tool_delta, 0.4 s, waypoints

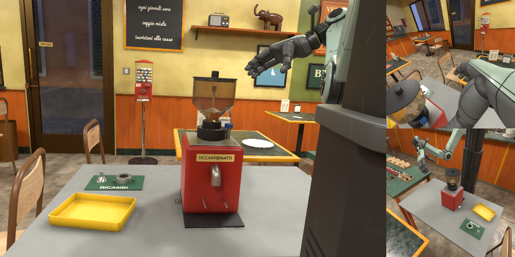R 235 -20 880, -62 73 -30, -43 0 90, 115, tips 20 -28 138, 27 140 140, 5 141 140, -16 142 136. Camera 418, 1 21 98, 100 -5 0

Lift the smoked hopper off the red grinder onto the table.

R515497577500555500500t500499500i500501500m500499500r500500500
